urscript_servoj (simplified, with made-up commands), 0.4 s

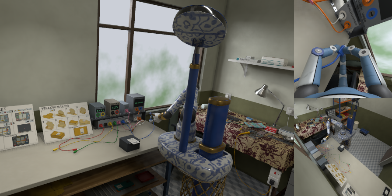R joints 57 60 39 122 -11 -45 24, 615 -146 81, 88 -4 -48, 20 -88 43, 12, tips 0 -17 146, 6 4 142, -16 9 146. Torso joints 527. Base. Camera -876 1141 818, 75 -61 -26, -61 -79 9
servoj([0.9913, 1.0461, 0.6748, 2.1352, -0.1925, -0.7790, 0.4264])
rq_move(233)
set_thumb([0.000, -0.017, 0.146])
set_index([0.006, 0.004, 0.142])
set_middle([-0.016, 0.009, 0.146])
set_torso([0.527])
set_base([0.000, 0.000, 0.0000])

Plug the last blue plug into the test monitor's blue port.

servoj([0.9461, 0.9335, 0.7334, 1.9311, -0.1327, -0.4471, 0.4680])
rq_move(255)
set_thumb([0.000, -0.004, 0.140])
set_index([0.003, 0.002, 0.140])
set_middle([-0.002, -0.006, 0.137])
set_base([0.000, 0.000, 0.0003])
